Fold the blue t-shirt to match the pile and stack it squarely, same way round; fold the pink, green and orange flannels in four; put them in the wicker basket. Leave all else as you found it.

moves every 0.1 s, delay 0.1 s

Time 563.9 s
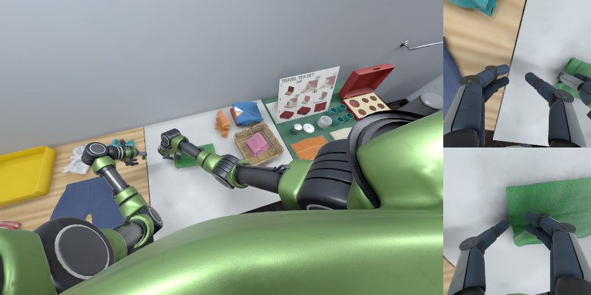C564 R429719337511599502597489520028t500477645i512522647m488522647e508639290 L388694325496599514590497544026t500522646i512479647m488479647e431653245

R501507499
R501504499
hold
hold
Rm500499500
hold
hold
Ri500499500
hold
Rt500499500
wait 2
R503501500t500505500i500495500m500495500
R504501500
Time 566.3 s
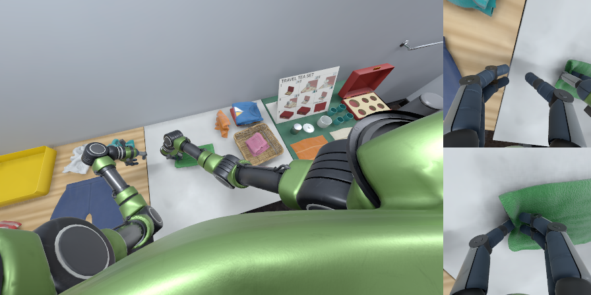C564 R431721339510599503597489520003t500490646i512511647m488511647e509640291 L388694325496599514590497544026t500522646i512479647m488479647e430653246

Rt500502499i500499499m500495500
Rm500494500
Rt500514494i500490496m500492496
Rt500524488i500482493m500484492
Rt500531481i500476489m500478488
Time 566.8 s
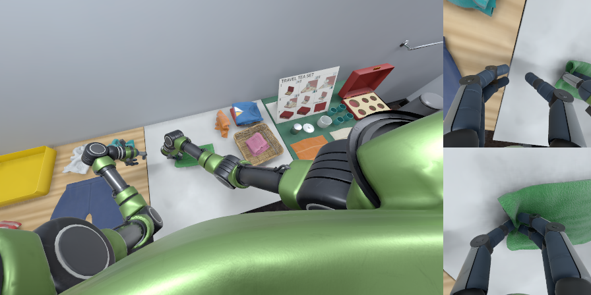C564 R431721339510599503597489520001t500491646i512509647m488508647e509640290 L388694325496599514590497544026t500522646i512479647m488479647e430653246

Ri500477488
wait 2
R504500499
R506498499
R508494500
R509490500
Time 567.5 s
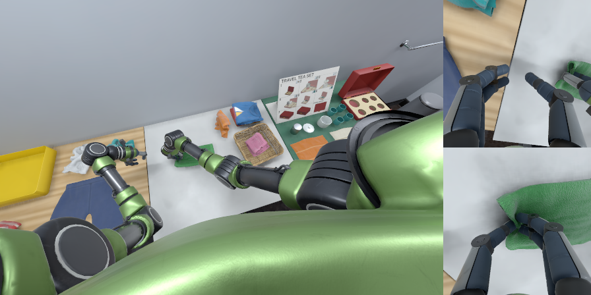C564 R432720338510599503597489520000t500493646i512507646m488508646e511641290 L388694325496599514590497544026t500522646i512479647m488479647e431653245

R510486500
R511484501
R512484501
R512484502499500501500
R511485502
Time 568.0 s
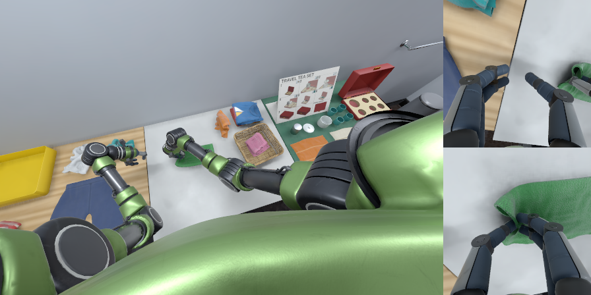C564 R436715339510599503597490520000t500493645i512507646m488508646e515643288 L388694325496599514590497544026t500522646i512479647m488479647e431653245

R511486501
R509488501500500501500
R507491500
R505495500
hold
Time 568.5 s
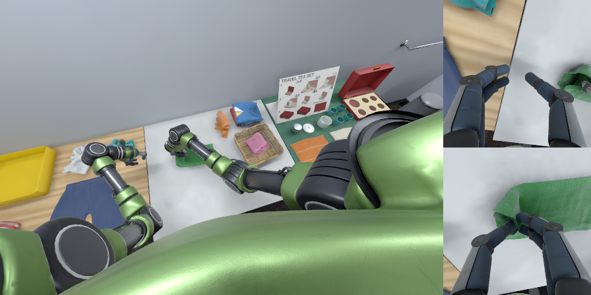C564 R440710339509600502597491521000t500493645i512507646m488508646e518645286 L388694325496599514590497544026t500522646i512479647m488479647e431653245

hold
hold
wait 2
R499502499
R497505498500500499500
R493508497
